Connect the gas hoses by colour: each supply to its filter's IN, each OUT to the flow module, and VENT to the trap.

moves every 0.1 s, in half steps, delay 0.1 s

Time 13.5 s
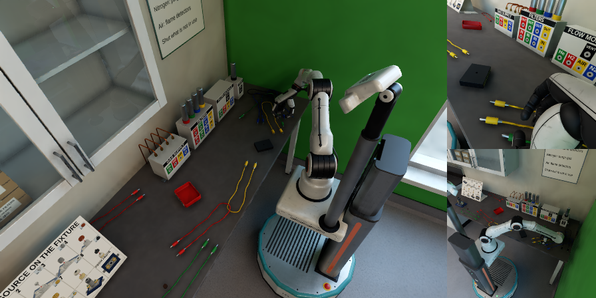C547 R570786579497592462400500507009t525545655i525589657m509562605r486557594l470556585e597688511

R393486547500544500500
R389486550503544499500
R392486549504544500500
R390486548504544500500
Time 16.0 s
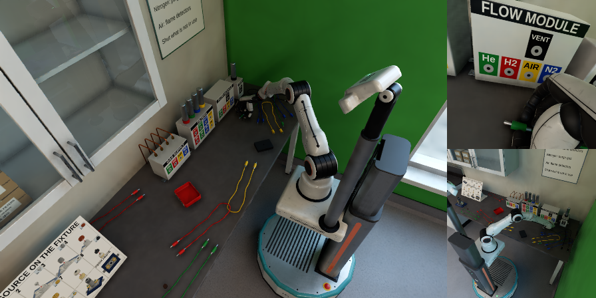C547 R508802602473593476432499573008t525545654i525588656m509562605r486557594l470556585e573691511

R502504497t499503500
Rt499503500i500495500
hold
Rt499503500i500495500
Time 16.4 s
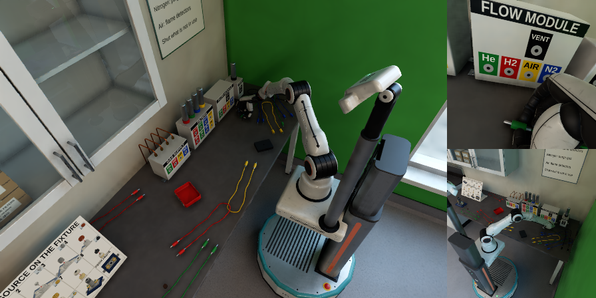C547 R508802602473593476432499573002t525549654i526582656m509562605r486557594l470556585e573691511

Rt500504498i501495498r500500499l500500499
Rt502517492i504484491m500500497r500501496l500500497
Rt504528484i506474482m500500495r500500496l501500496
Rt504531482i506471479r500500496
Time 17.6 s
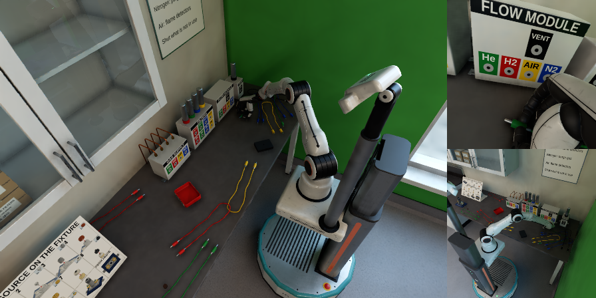C547 R508802602473593476432499573000t525552653i526579655m509562592r486558582l469558574e573691511

Rm500501497r500502498l500501498
R500486496
R500460496
R503428495m500501500r499502499
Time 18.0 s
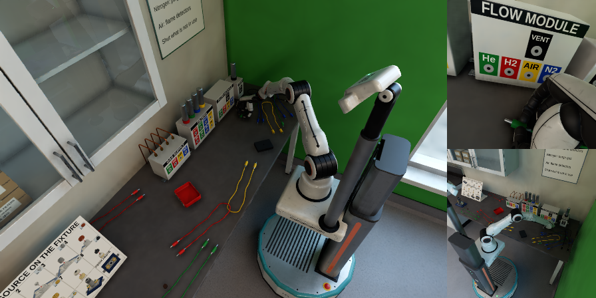C547 R508799602473593475432499573000t525552653i526579655m509563589r486560580l469559572e574689510

R510406487498504499500t504528484i506474484m500501499r499502498l500501499
R518398476496508495500t503524487i505477487m500502498l500501498
R528402463492512491500t503522488i505479488r500501498
R536406454491514488500t503526485i505476485m500500499r500501499l501500500
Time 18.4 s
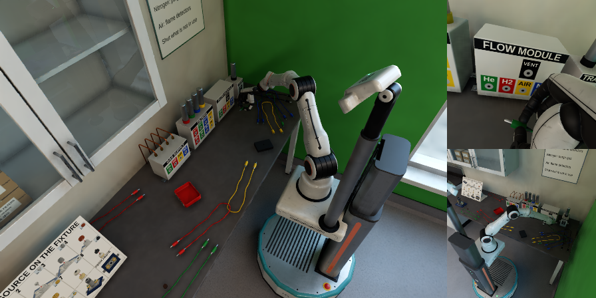C547 R511781598474593475435502576000t525552654i526579656m509565588r485561578l468560571e575680503

R540408449491516488500t504529483i506473482m500499501
R541410448488518489500t505532480i507471479r500500501l501499501
R541412448486518488500
R542412446487518486500m500500501
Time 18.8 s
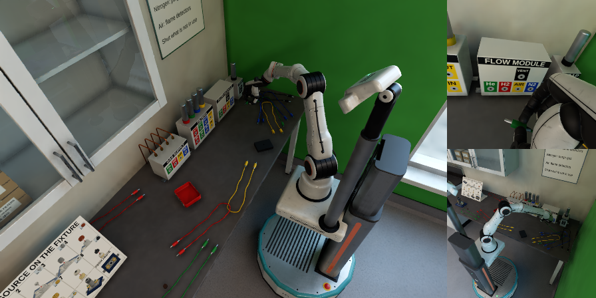C547 R519762588477593472447512584000t525552654i526579656m509564588r486561579l469560571e579666488

R543412444487522486500i507471480
R539418444488530484500
R536430445490538481500
R526448450493542480500
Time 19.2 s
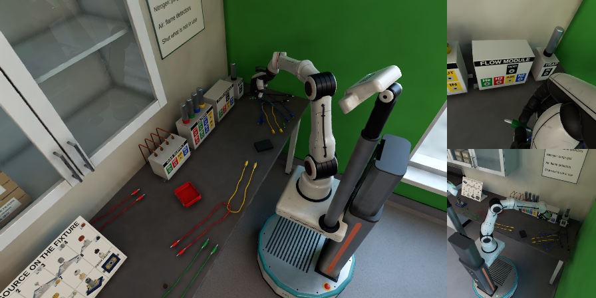C547 R529742574479593470471524593000t525552654i526579656m509564589r486561579l469559572e584655467

R515474462497546480500
R504492472504548481500
R497496480511550485500
R487508490517546491500
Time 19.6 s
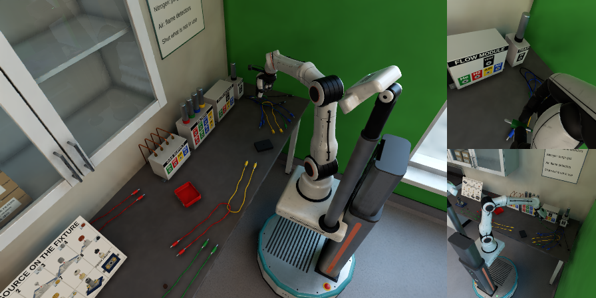C547 R531739569480595478505524597000t525552654i526579656m509564589r486561579l469559572e584652457

R471534502518538496500
R457556510519534499500
R447574516517528503500
R442584518516522504500
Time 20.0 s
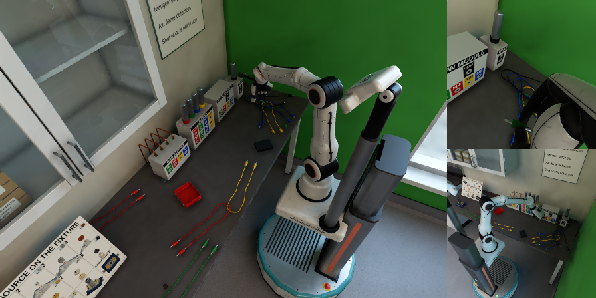C547 R522750572477597498535510593000t525552654i526579656m509564589r486561579l469559572e581652456

R442588520513516505500
R442588522512512507500
R442586522512512507500
R442586522512512507500
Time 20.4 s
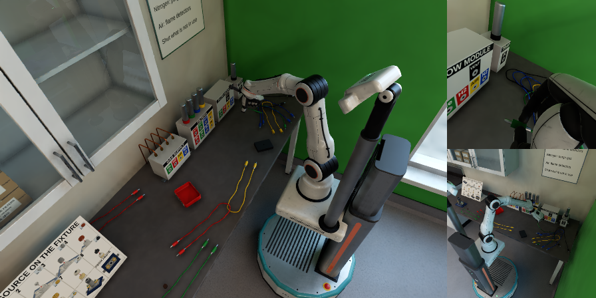C547 R509769577473596509545504589000t525552654i526579656m509564589r486561579l469559572e570657467

R440584525513510505500
R439582527511508504500
R433574533507506504500
R430566538
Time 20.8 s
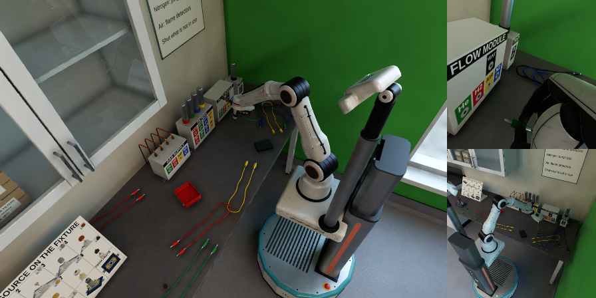C547 R497785583471594516550500587000t525552654i526579656m509564589r486561579l469559572e560665476

R441542535503502502500
R456520525
R476506514
R493500505
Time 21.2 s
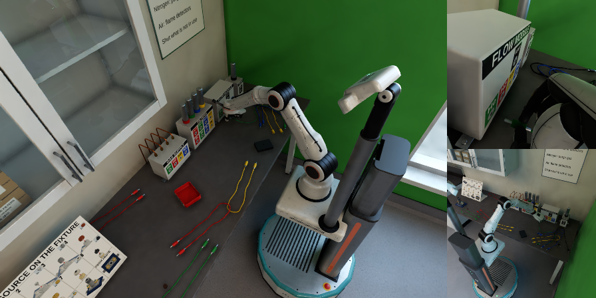C547 R485793590471594518551500586000t525552654i526579656m509564589r486561579l469559572e549676485

Rt504530481i506472481
Rt503526484i505476484m500501498r499501498l500501499
Rt503523487i505479487m500501496r499501497l500501498
Rt502519490i503483490
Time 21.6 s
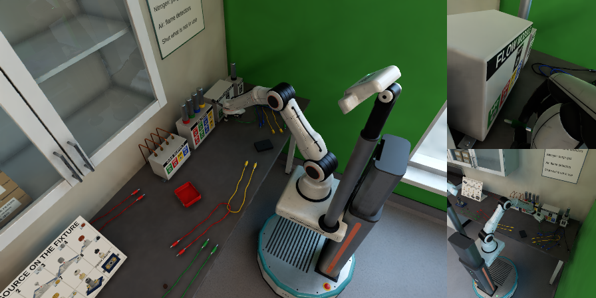C547 R484793590471594518551499586000t525552654i526579656m509565587r485562578l468560571e548676485

Rt502515493i503487493m500500499r500501499
R502498501t502514493i502487493m500500502r500500501l501500501
hold
R503498499
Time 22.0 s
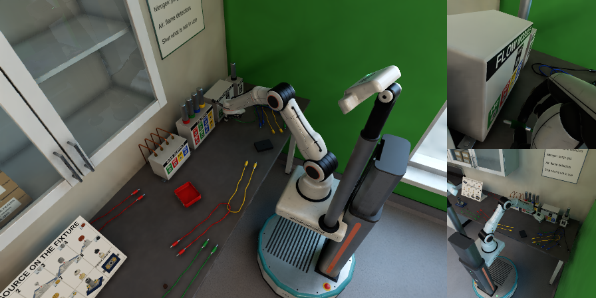C547 R485793590470594518551499586000t525551654i527579656m509565586r486562577l468561570e548677485

Rm500499502r500500501l501499501
hold
R497498501
R489496503500502500500
R485494505500504500500
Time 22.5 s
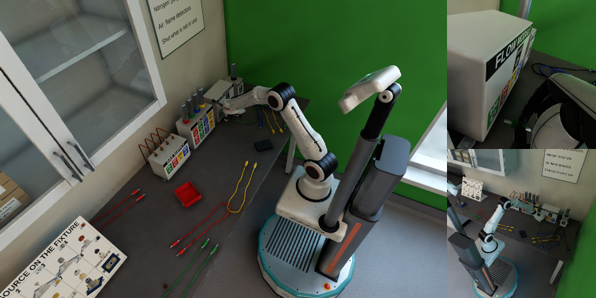C547 R484793591470594518551499586000t525551654i526579656m509564589r486562579l469560571e548677485

R483494506500504500500
R486496504500504500500
hold
R500498500
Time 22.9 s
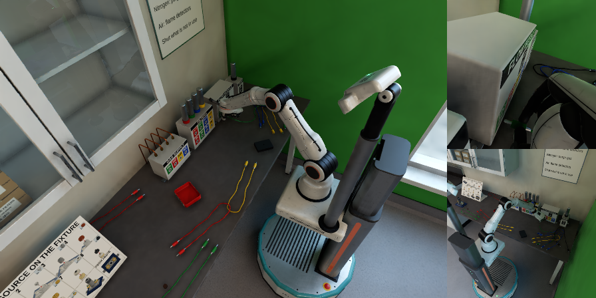C547 R481793592471594519554499584000t525551654i526579656m509564589r486562579l469560571e546679486

hold
hold
hold
R500498500
R496498502
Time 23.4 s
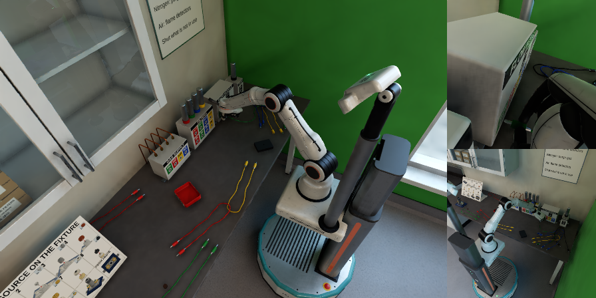C547 R481793592471594519554499584000t525551654i526579656m509564589r486562579l469560571e546679486

R495498504
R494498503
R494498503
R492498502
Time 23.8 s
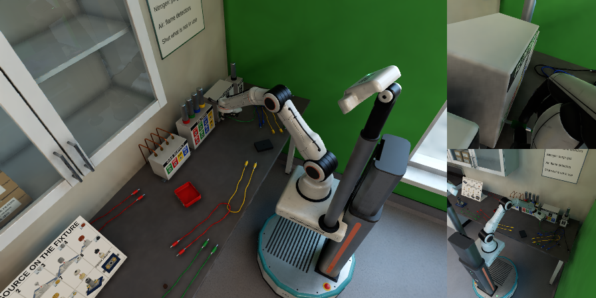C547 R479793593471594519554499584000t525551654i526579656m509564589r486562579l469560571e545681487

R494498503
R491496504t503518491i503484491l501500501
R490496506t504522489i504481489
R490498506t505525486i505478486
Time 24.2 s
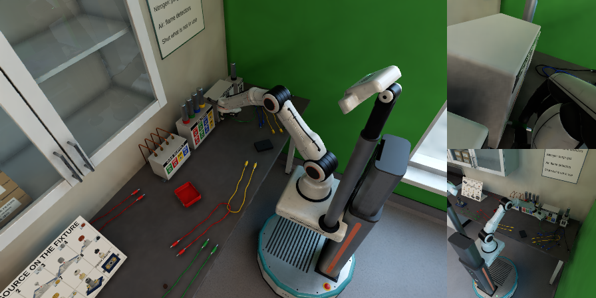C547 R478793594471594519554499584000t524551654i526579656m509564589r486562579l469560572e544681487

Rt505528484i505475484
Rt506531481i506472481
Rt507532480i507471480
hold
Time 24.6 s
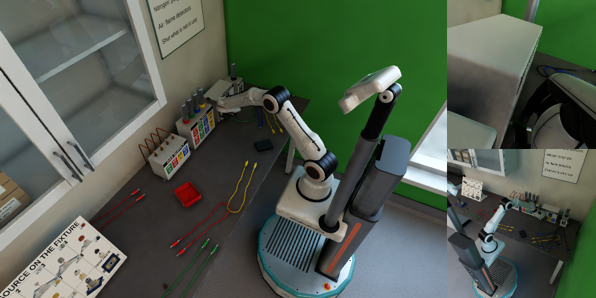C547 R477793594471594519554499584000t524552654i526579656m509564589r486562579l469560572e544682487

R497498501500498500500t503517491i503484491
R499502502500494500500t499500500i501500500l500500501
R502504501500492500500t500499500i501501500l500500501
Rt500498500i500501500l501500500
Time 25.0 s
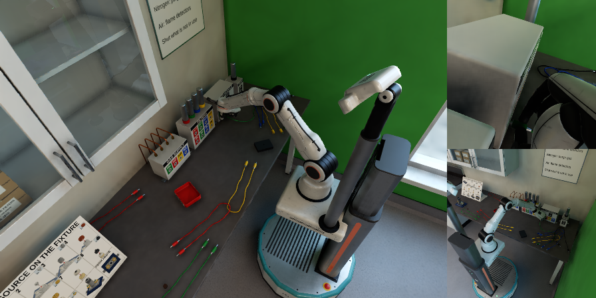C547 R477793594470594518551499586000t524550654i526580656m509564589r486562579l468560572e545681488

R505504496t501498500i500501500l501500500
R511504493t500498500i499502500
R519504488t500496500i500504500
R522504485
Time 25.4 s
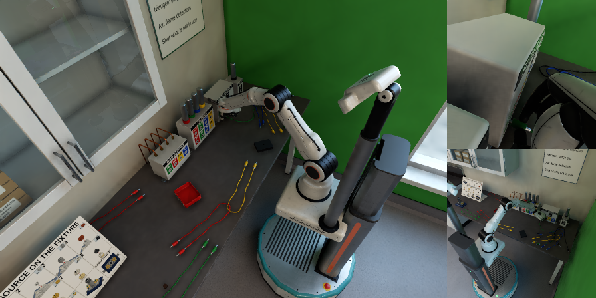C547 R479794594470594518550499586004t524548654i526582656m509564589r486562579l469560572e546680487

R519502488t500498500
Rt500501500i499502500m500498507r500497506l501497504
Rm500497510r500498505l500498504
R503498499t500501501m500498512r500497509l501497508
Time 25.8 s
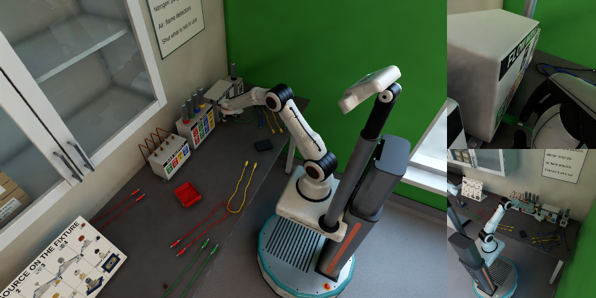C547 R482795592470594518550499586007t524546654i526586656m509563592r486560582l469558574e547679486

Rm500500509r500499506l501499504
Rt500505501i500496501m500501507r500498509l501498508
hold
Ri500495500
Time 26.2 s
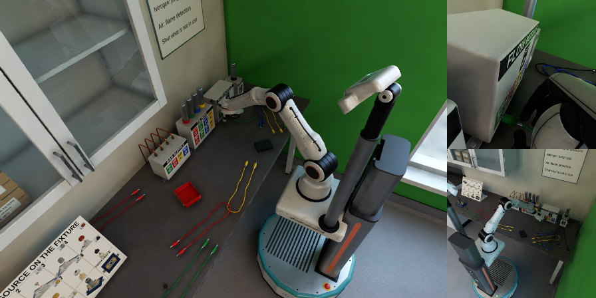C547 R482795592470594518550499586003t524549655i525585657m509562604r486557592l469555582e547679486

Rt500503500i501494500
Rt500503500i501494500
Rt500503500i501495500
Rt500499500i500494500
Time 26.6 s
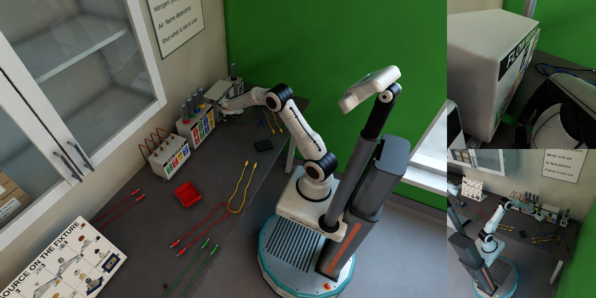C547 R482795592470594518550499586000t524552655i526579657m509562605r486557594l469555585e547679486

Rt502511494i502488493m500500498r500500498l501501498
Rt503523487i504478485m500499495r500500496l501501496
Rt505532481i507472479r500500496
R497496498m500500495r500500496l501501496
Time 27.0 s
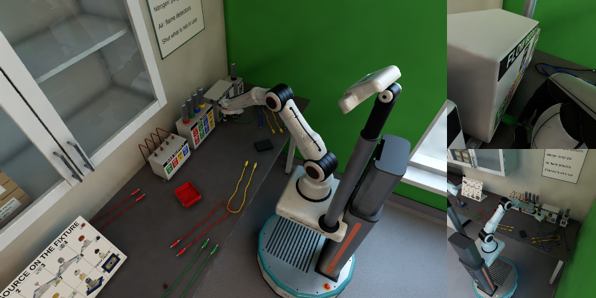C547 R482795592470594518550500586000t525554654i527576656m509561602r486557591l470556582e547679486

R489492499t505532480i507470477m500500495r500500496l501501496
R485490498t505532480r500500496
R479490500m500500496r500501496l500501497
R475492500501498498500m500500496r500501496l500501497
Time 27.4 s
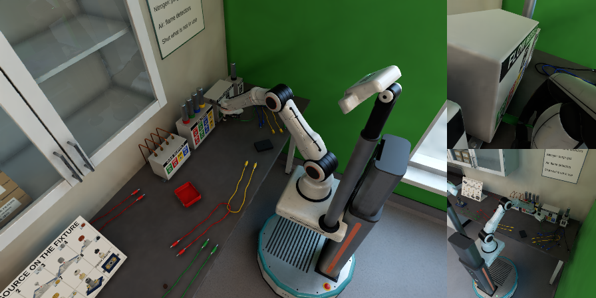C547 R481794592470594518551500586000t525557652i527576655m509561596r486557586l470557578e546679486

R473492499i507470478m500500496r500501496l500501497
R472492500m500501496r500501496l500501497
R474492501t505530482m500501497l500501497
R476492502m500502498r499502498l500501498
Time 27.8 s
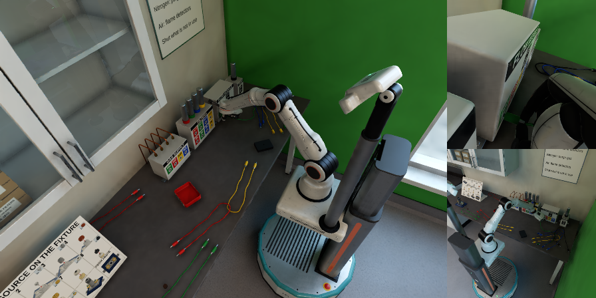C547 R480794591471594518552500585000t525558652i527576655m509562591r486558582l469558574e545680486

Rm500502498
Rr499502499
R475492504r500502499
R472494505
R470494504
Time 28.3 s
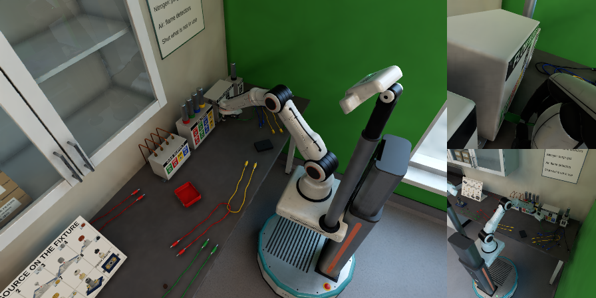C547 R480794591471594518552500585000t525558652i526577655m509564589r486561580l469559572e545680486

R468494505t505529482i507469479
hold
R474488501
hold
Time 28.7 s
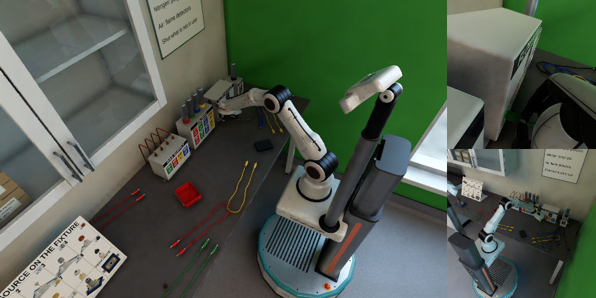C547 R479795591470594518552500585000t525559652i526577655m509564589r486561580l469559572e544681487

hold
R493488505t504525485i506471482m500499501r499500501l500500501
R509486508t502510494i503486492m500498507r500498506l502497503
R510488506t500493500i500504499m499497512r500496512l501498506
R503488502t499487502i498511501m499499514r500498507l501498507
R505466496t500487502i498513501l500499505
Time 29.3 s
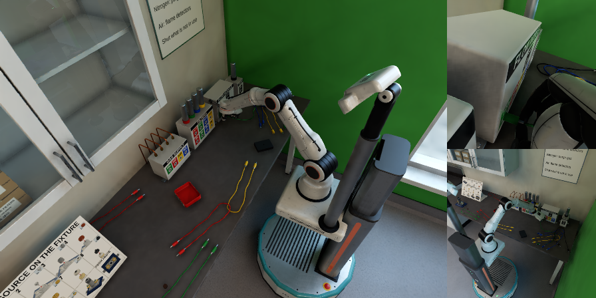C547 R480794592470594518551499586000t525555652i527579655m509561598r486558588l470557577e546680486

R517446491498498499500t500490502i498510501m500500503r500500503
R544432484495490497500t500497501i499503500m500500502r500500503l500500502
R567434478492480493500t500501500i500499500l500500502
R573454484489470491500i500498500r500500502l501500502
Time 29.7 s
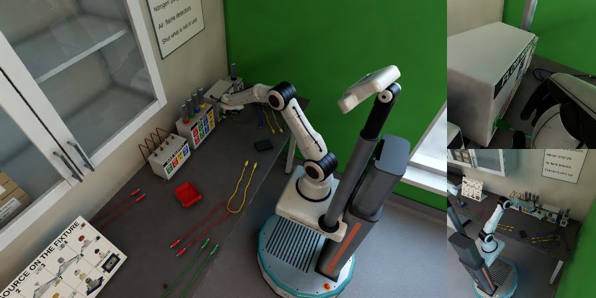C547 R484785590471594516548500588011t525543655i525590656m509561604r486558591l469556581e551673483

R569480491486462488500r500499502l501500502
R563496494485460487500l501500502
R556496495485462489500
R549496495486464492500
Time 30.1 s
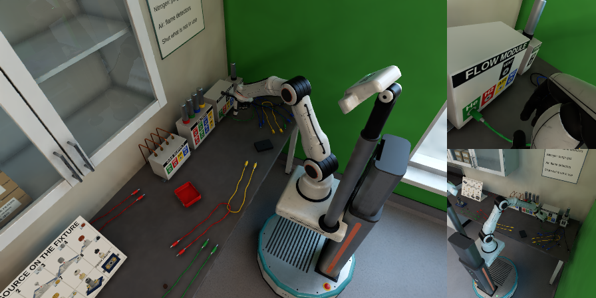C547 R500779587477597500524505597009t525545654i525589656m509561605r486557594l470556583e563665480

R547496494488464493500
R543498492490464494500
R540496490489464496500
R535496490488464498500
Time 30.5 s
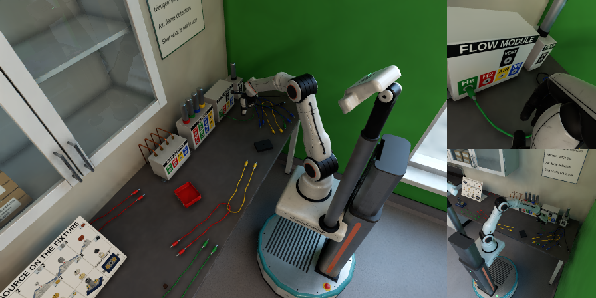C547 R510779586485598487497513599009t525545654i525589656m509561605r486557594l470556584e569664481

R535498490487462499500
R534498489488460500500
R535498490487458502500
R537498491488454505500
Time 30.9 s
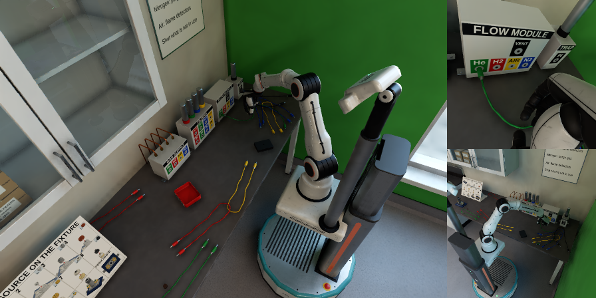C547 R519778583493596474466523591009t525545654i525589656m509561605r486557594l470556584e574665485

R534500492486450508500
R532500493487450511500
R531500494488450514500
R530500496489450512500
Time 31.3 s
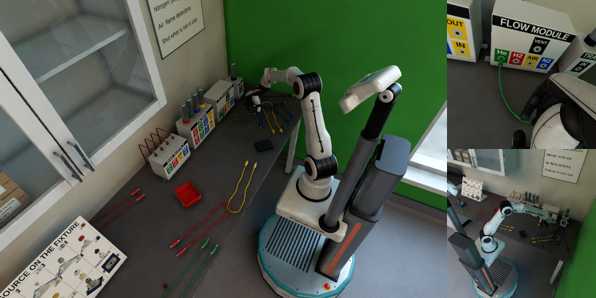C547 R526778581499593464434527571009t525545654i525589656m509561605r486557594l470556584e578671494

R529500498490448513500
R529500498494448515500
R531500499496448516500
R531502502497448517500
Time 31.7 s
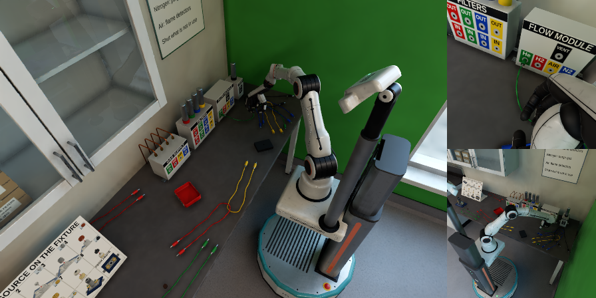C547 R532778581504592461412522543009t525545654i525589656m509561605r486557594l470556584e579677501

R529520502499450518500
R527546501498454520500
R519562499497466514500
R510560499497482505500
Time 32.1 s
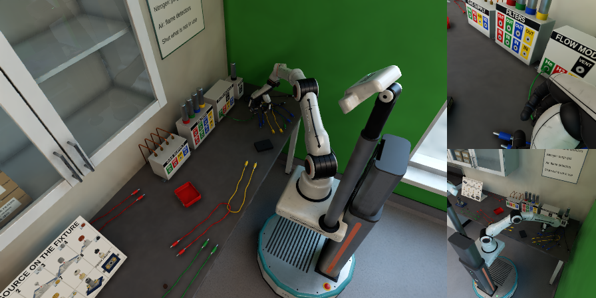C547 R538785583505593464400507503009t525545654i525589656m509561605r486557594l470556584e582693514

R505540496
R502516497
hold
R499498497500500500500
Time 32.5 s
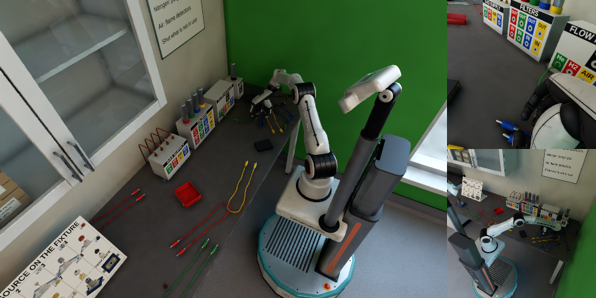C547 R539792583506593463400506498009t525545654i525589656m509561605r486557594l470556584e581697516

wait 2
R502498497
R501498494t499496500i499504500
R496498479
R491498463t500496500
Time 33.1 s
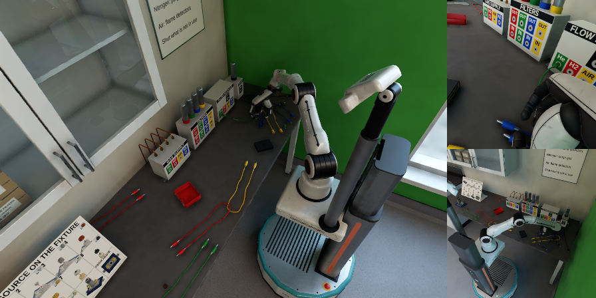C547 R539792581506593463400506498013t524542654i524592656m509562605r486557594l470556584e581695515

R487500454i500501500
R488500452500502500500
R488502452
R488506452
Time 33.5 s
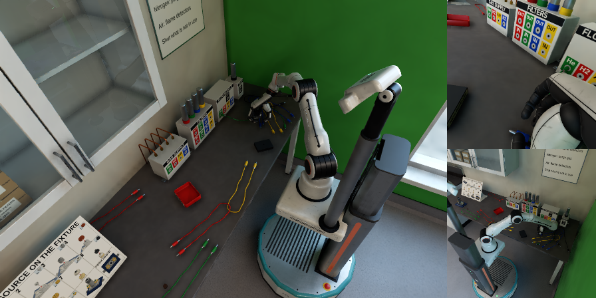C547 R536793571506593463400506499015t524540654i524593657m509562605r486557594l470556584e580687509

R489514455
R489522462
R494530478
R499536493
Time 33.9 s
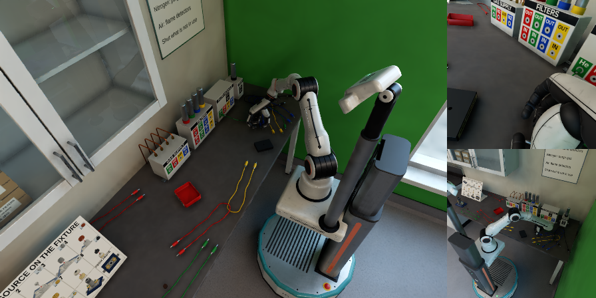C547 R534798564506593463400506499015t524540654i524593657m509562605r486557594l470556584e579684507

R502526505
R500512512
R504504518
R505502524
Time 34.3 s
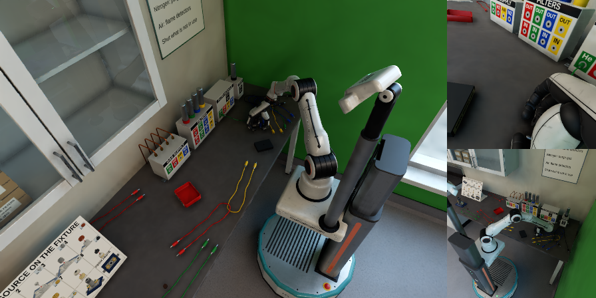C547 R534802566506593463400506499015t524540654i525592656m509562605r486557594l470556584e579688510

R507502525i499501501
R508502523
R509502524
R507502525
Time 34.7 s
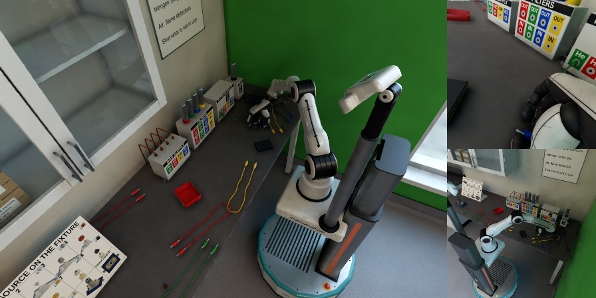C547 R535802571506593463400506499015t524540654i525592656m509562605r486557594l470556584e579691512

R504502525
R504502521i499502502
R503502511
hold
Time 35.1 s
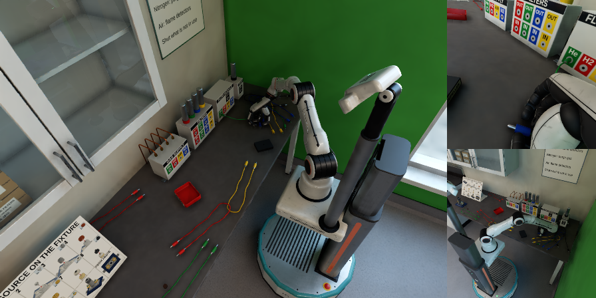C547 R536802577505593463400506499015t525540654i525592656m509562605r486557594l470556584e580696515

hold
hold
R501502503
R500502509i499503502
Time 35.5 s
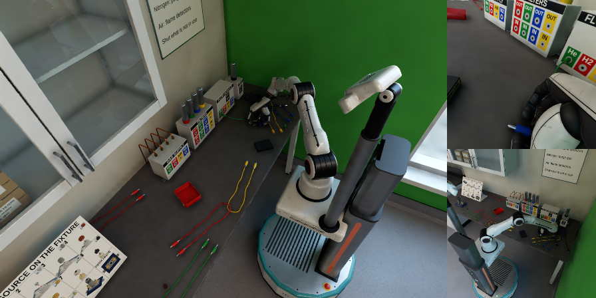C547 R536802577506593463400506499015t525540654i525592656m509562605r486557594l470556584e580696515

R499502511
R500504509
hold
Ri498503502
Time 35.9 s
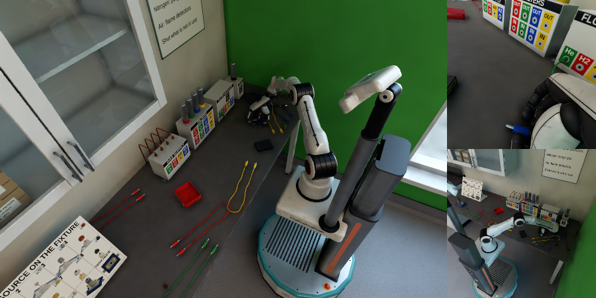C547 R535802579505593463400505499015t525540654i525592656m509562605r486557594l470556584e580698516

hold
hold
R503504502t499505500i500496501
R505504503t500508497i501493497m500500498r500500498l500500499
R507506504t502520492i504481491m500500496r500500496l500500497
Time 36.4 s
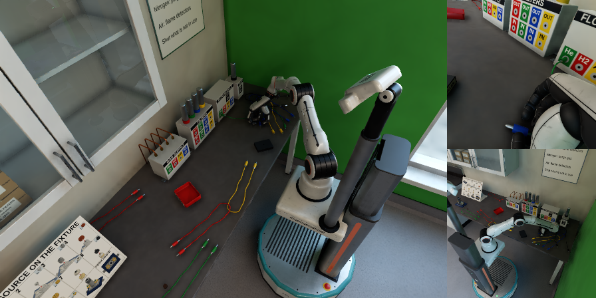C547 R535802580505593463400506499010t524544654i525589656m509561605r486557594l470556584e580698516

R508506502t504529486i506472484m500500495r500500496l501500496
R504500500t504528486i505475485m500500495r500500496l501501496
Rt503523490i504480490m500500495r500500496l501501496
Rt502519491i504483492m500500496r500500496
